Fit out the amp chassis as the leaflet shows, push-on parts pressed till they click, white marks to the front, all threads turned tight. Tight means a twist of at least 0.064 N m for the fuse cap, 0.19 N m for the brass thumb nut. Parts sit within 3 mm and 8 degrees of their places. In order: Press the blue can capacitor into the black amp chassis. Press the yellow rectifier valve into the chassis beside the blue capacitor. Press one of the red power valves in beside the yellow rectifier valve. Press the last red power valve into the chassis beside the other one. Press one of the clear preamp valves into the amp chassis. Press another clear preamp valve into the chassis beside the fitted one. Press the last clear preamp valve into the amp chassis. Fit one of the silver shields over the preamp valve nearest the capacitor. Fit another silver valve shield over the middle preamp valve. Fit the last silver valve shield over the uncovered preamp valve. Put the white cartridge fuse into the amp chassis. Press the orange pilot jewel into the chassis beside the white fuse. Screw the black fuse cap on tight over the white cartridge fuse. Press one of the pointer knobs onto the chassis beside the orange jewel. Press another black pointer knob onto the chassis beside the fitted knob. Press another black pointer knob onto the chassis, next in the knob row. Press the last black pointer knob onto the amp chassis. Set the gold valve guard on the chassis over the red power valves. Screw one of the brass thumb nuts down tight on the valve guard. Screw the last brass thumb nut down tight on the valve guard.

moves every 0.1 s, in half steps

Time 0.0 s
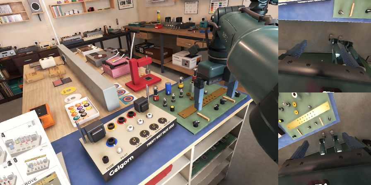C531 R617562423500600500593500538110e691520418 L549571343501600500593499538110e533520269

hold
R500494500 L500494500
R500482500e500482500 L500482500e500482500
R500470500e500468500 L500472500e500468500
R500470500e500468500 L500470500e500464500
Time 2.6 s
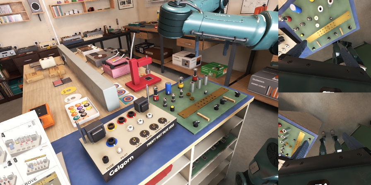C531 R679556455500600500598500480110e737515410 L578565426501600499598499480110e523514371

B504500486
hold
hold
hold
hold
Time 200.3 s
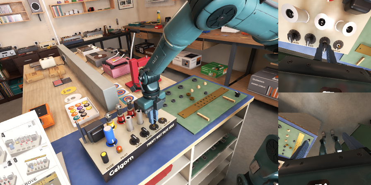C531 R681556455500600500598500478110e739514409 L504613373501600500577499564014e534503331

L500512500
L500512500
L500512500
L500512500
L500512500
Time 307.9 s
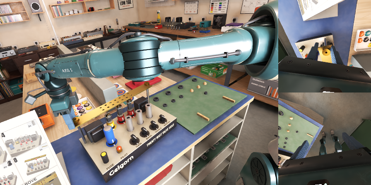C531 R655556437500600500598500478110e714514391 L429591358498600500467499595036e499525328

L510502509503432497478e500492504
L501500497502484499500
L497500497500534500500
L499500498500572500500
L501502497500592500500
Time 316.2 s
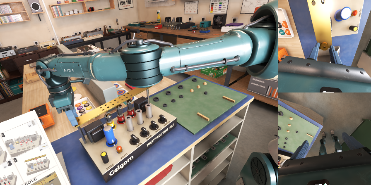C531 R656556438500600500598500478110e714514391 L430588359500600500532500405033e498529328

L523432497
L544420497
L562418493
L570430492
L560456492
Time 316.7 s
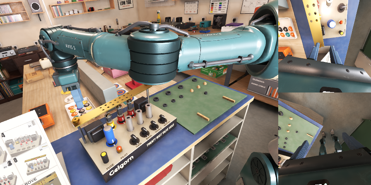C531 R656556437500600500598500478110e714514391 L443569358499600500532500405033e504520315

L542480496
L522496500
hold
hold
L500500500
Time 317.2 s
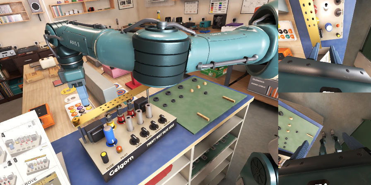C531 R656556438500600500598500478110e714514391 L447568358500600500532500405033e506519310

hold
hold
hold
hold
hold
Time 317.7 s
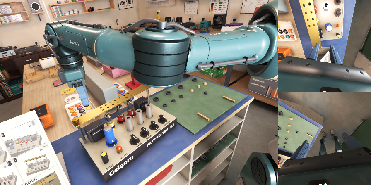C531 R656556438500600500598500478110e714514391 L447568358500600500532500405033e506519310

done
